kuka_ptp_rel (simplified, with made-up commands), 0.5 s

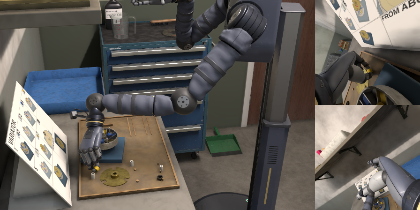R joints 41 13 -36 143 16 -72 106, 426 53 1418, 21 97 -11, 96 -19 19, 96, tips 15 -12 123, 21 106 124, 4 106 125, -13 107 122, -28 104 102. L joints 36 20 -15 56 -19 -93 67, 564 461 929, -29 14 -95, -29 -96 -5, 1, tips 15 -35 124, 16 -60 125, 6 -44 72, -9 -40 63, -21 -39 57. Torso joints 879. Camera 218 1548 1769, 10 -88 -47, -99 -11 0

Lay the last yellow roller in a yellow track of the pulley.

R: PTP_REL {A1 0.14, A2 -0.05, A3 0.04, A4 0.05, A5 0.06, A6 -0.17, A7 0.04}
L: PTP_REL {A1 -0.52, A2 2.33, A3 -0.89, A4 8.19, A5 2.18, A6 -5.79, A7 -2.48}
L: GRIP(0.3)
L: SET_middle({middle_x 0.1, middle_y -0.3, middle_z -4.3})
L: SET_ring({ring_x -0.4, ring_y 0.3, ring_z -4.0})
L: SET_little({little_x 0.0, little_y -0.5, little_z -3.4})
